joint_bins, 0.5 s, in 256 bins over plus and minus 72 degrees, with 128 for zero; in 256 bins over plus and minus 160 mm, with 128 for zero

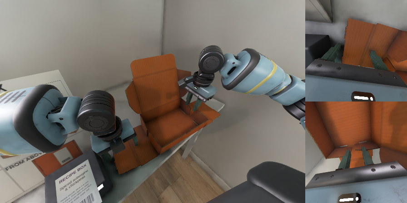R joints 119 59 -69 111 89 -102 -52, 502 -308 76, 6 1 -100, 97 22 6, 33. L joints 132 21 -94 113 93 -82 104, 428 20 22, 2 -7 -100, 20 -98 7, 90. Torso joints 261. Base. Head -19 40. Camera 235 -27 391, 72 -25 -65, -33 -94 0

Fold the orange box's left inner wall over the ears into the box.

128 128 128 128 128 128 128 86 132 122 131 121 134 125 126 161 127 128 128 128 128 128
